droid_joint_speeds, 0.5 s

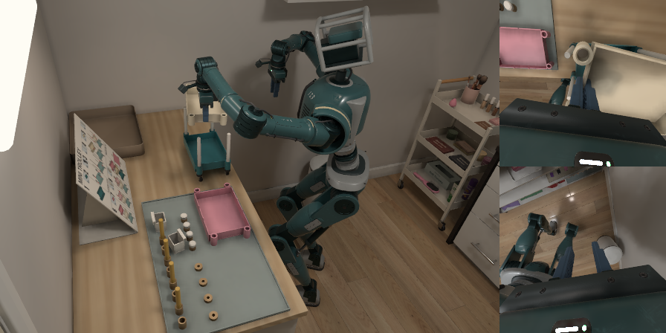R joints 107 58 -82 134 -69 99 49, 302 -197 223, 1 0 -100, 48 -88 0, 34. L joints 114 40 -96 87 -72 100 71, 493 209 275, 1 -1 -100, 40 -92 1, 3. Torso joints 344. Base. Camera 66 1424 1049, 15 -77 -61, -97 -24 7

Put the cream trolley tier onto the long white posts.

[0.00, 0.00, 0.00, 0.00, 0.00, 0.00, 0.00, 0.69, -0.06, -0.05, -0.04, 0.02, -0.03, -0.09, 0.36, 1.00, 0.000, 0.000, 0.000, 0.000]
